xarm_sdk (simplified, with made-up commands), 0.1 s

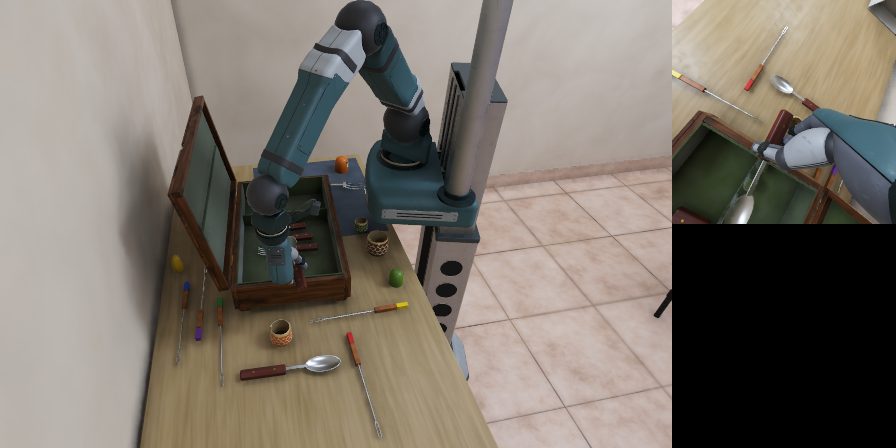R 320 359 144, 3 -62 -79, -6 78 -62, 0, tips 51 39 120, 21 50 121, 5 40 64. Base. Camera 163 1047 842, 6 -78 -63, -100 -7 0
arm.set_servo_cartesian([320.1, 359.3, 144.4, -141.9, -0.9, -176.1])
arm.set_gripper_position(0)
arm.move_thumb(51.0, 38.6, 120.1)
arm.move_index(21.0, 49.8, 120.6)
arm.move_middle(5.4, 40.4, 63.5)
base.move(0.0, 0.0, 0.0)

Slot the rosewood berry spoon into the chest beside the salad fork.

arm.set_servo_cartesian([323.9, 320.3, 141.5, -142.8, -0.4, -153.1])
arm.move_thumb(44.2, 45.6, 120.0)
arm.move_index(20.5, 45.4, 118.6)
arm.move_middle(5.4, 40.4, 63.4)
